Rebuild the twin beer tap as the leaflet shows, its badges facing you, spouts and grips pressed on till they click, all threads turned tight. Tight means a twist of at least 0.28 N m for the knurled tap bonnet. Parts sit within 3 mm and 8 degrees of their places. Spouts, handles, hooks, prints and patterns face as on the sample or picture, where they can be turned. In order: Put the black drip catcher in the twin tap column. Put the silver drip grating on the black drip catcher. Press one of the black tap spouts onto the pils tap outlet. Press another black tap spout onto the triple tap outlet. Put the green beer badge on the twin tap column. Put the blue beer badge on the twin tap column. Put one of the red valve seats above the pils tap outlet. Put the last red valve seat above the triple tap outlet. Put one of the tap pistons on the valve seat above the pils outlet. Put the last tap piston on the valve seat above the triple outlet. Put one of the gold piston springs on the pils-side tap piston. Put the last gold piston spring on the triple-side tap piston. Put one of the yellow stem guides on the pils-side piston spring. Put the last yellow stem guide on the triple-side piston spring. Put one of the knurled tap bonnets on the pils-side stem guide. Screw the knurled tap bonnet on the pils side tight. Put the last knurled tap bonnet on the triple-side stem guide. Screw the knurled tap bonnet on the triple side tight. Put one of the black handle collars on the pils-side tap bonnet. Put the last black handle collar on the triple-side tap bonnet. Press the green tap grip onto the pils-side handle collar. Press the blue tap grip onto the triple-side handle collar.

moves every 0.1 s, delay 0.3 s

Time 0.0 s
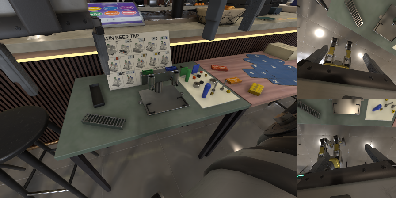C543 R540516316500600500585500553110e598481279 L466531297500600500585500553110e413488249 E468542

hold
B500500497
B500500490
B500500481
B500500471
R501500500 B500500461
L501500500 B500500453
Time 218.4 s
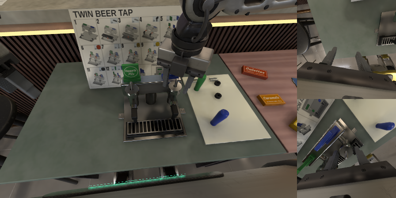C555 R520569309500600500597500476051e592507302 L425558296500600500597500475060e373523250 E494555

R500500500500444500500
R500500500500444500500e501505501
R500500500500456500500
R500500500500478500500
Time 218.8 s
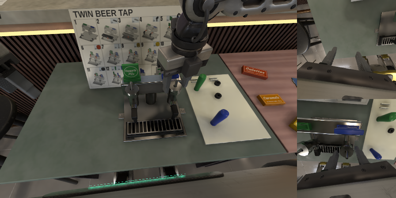C555 R520569309500600500584500555051e592509303 L425558295500600500597500475060e373523250 E494555

hold
hold
R500500500500500499486
hold
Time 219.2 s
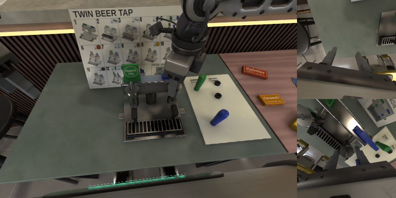C555 R521569309500600500547500588051e593510303 L425557295500600500597500475060e373523250 E494555

hold
hold
R499500499500504500497
R499500499500523500506
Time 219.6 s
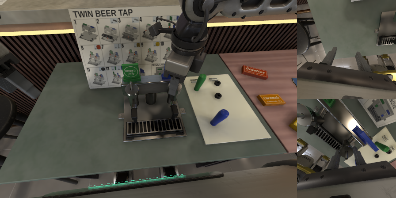C555 R521569309500600500547500588040e592510303 L425557295500600500597500475060e373523250 E494555

R499500499500544500500
R499500499500555501500e499493498
R500500499500558501500
R500500499500559500500
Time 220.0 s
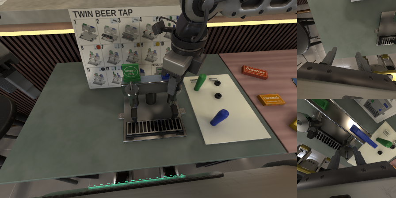C555 R521569309501600500572499570040e592510303 L425557295500600500597500475060e373523250 E494555

R500500499500558500500e498491498
R500499501500557500500
R500499500500558500500
R500500501500558500500e499491497
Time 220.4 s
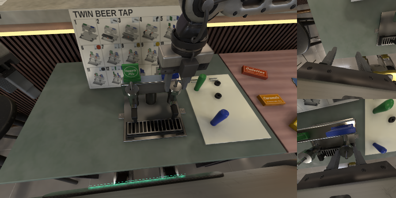C555 R520570309500600500600500495042e592507302 L425558295500600500597500475060e373523250 E494555

R501500500500558500500
R501500500500557500500
R501500500500556500500
R501500499500558500500e498489497
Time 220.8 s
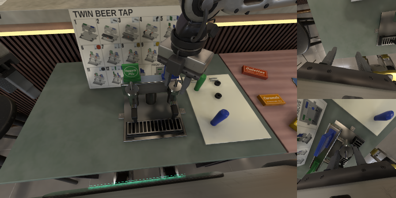C555 R520569309500600500564500423041e591503301 L425557295500600500597500475060e373523250 E494555

R500500499500558500500
R501500499500558499500
R501500499500558500500e497490496
R500500499500556500500
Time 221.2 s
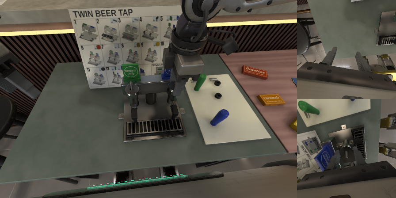C555 R520570309500600500488500401042e591500300 L425558296500600500597500475060e373523250 E494555

R500500499500557500500
R499499500500557500500e496489496
R500499499500557500500
R500499500501558500500
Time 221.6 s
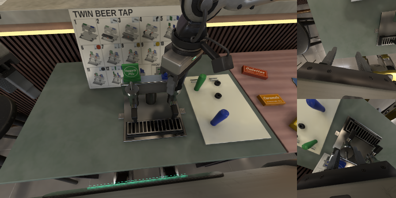C555 R521570309500600500419500442041e589496299 L425557295500600500597500475060e373523250 E494555

R500500500500557500500e495487495
R500500500500558500500
R500500500500554500500
R500500500500534500500
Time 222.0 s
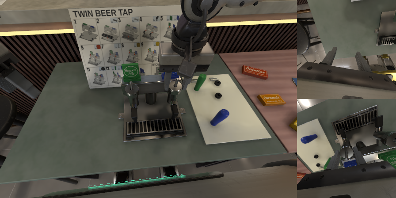C555 R520569309500600500402500519042e588491297 L425557295500600500597500475060e373523250 E494555

R501500500500514500500
hold
R501500500500501500500
R501500500500501500514
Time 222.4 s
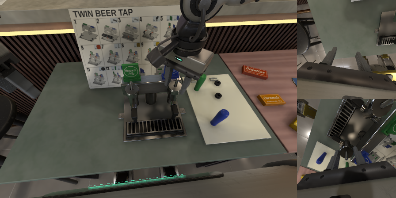C555 R520569309500600500424500565042e586487296 L425557295500600500597500475060e373523250 E494555

hold
hold
hold
R500499500
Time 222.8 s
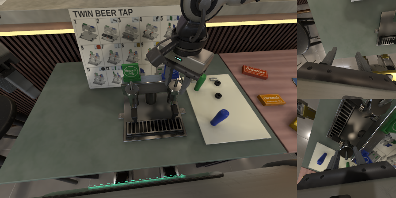C555 R521569309500600500424500565055e586487295 L425557295500600500597500475060e373523250 E494555

R500494500
R500487500500499500500
R502475501500498500500
R507467502500494500500
R520473506500484500500
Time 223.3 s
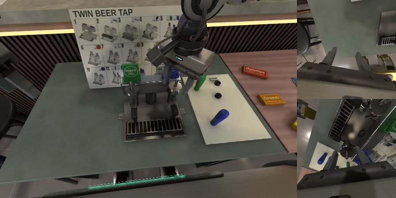C555 R521568309500600500424500565055e587487295 L425557295500600500597500475060e373523250 E494555

R532487511500474500500
R539508514499469500500e532521490
R540524514500468499500
R539532513500468499500
